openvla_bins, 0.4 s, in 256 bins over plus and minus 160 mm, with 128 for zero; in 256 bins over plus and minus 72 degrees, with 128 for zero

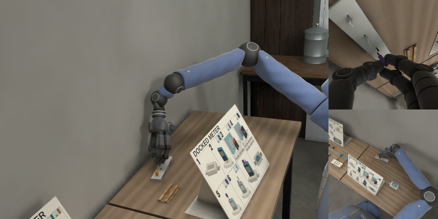R -25 211 1578, -1 98 -19, 57 -15 -81, 0, tips 0 -10 175, 15 11 178, -15 3 175. Base. Camera 894, -10 -91 -40

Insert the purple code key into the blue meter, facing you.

162 87 132 128 130 127 0 128 128 128 128 128 128 128 128 128 128 128 128
